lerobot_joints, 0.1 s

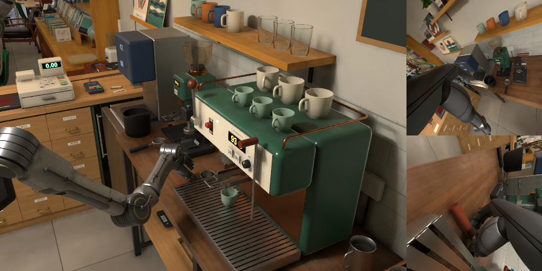R joints 29 28 73 24 -60 -62, 782 -499 30, 33 -58 -75, 69 69 -23, 37, tips 18 28 148, 28 83 149, 7 83 149, -12 48 79, -26 46 71. L joints 120 8 38 13 -117 26, 711 -30 775, 0 0 -100, -100 0 0, 114, tips 18 13 147, 25 -124 148, 5 -124 149, -15 -125 145, -33 -123 122. Torso joints 877. Camera -573 -1006 978, 84 29 -45, 32 -95 -1
{"right_j1.pos": 29.3, "right_j2.pos": 28.1, "right_j3.pos": 73.1, "right_j4.pos": 23.5, "right_j5.pos": -60.2, "right_j6.pos": -61.6, "right_grip.pos": 33, "right_thumb_x.pos": 18.2, "right_thumb_y.pos": 28.2, "right_thumb_z.pos": 147.9, "right_index_x.pos": 27.9, "right_index_y.pos": 83.4, "right_index_z.pos": 149.4, "right_middle_x.pos": 7.1, "right_middle_y.pos": 82.9, "right_middle_z.pos": 149.4, "right_ring_x.pos": -11.8, "right_ring_y.pos": 47.8, "right_ring_z.pos": 78.7, "right_little_x.pos": -25.5, "right_little_y.pos": 46.1, "right_little_z.pos": 70.7, "left_j1.pos": 120.0, "left_j2.pos": 7.8, "left_j3.pos": 37.7, "left_j4.pos": 13.5, "left_j5.pos": -116.5, "left_j6.pos": 26.2, "left_grip.pos": 100, "left_thumb_x.pos": 17.9, "left_thumb_y.pos": 12.6, "left_thumb_z.pos": 147.0, "left_index_x.pos": 25.1, "left_index_y.pos": -124.1, "left_index_z.pos": 148.4, "left_middle_x.pos": 4.8, "left_middle_y.pos": -124.5, "left_middle_z.pos": 149.1, "left_ring_x.pos": -14.9, "left_ring_y.pos": -125.3, "left_ring_z.pos": 144.6, "left_little_x.pos": -33.4, "left_little_y.pos": -122.9, "left_little_z.pos": 122.4, "t1.pos": 877.4}

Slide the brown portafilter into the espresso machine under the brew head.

{"right_j1.pos": 29.2, "right_j2.pos": 28.1, "right_j3.pos": 72.9, "right_j4.pos": 23.7, "right_j5.pos": -59.9, "right_j6.pos": -61.8, "right_grip.pos": 32, "right_thumb_x.pos": 18.2, "right_thumb_y.pos": 28.7, "right_thumb_z.pos": 147.9, "right_index_x.pos": 28.7, "right_index_y.pos": 83.0, "right_index_z.pos": 149.2, "right_middle_x.pos": 7.1, "right_middle_y.pos": 81.8, "right_middle_z.pos": 149.4, "right_ring_x.pos": -11.8, "right_ring_y.pos": 47.9, "right_ring_z.pos": 78.5, "right_little_x.pos": -25.3, "right_little_y.pos": 46.1, "right_little_z.pos": 70.7, "left_j1.pos": 120.0, "left_j2.pos": 7.7, "left_j3.pos": 37.6, "left_j4.pos": 13.5, "left_j5.pos": -116.5, "left_j6.pos": 26.2, "left_grip.pos": 100, "left_thumb_x.pos": 17.9, "left_thumb_y.pos": 12.6, "left_thumb_z.pos": 147.0, "left_index_x.pos": 25.1, "left_index_y.pos": -124.1, "left_index_z.pos": 148.4, "left_middle_x.pos": 4.8, "left_middle_y.pos": -124.5, "left_middle_z.pos": 149.1, "left_ring_x.pos": -14.9, "left_ring_y.pos": -125.3, "left_ring_z.pos": 144.6, "left_little_x.pos": -33.4, "left_little_y.pos": -122.9, "left_little_z.pos": 122.4, "t1.pos": 877.3}
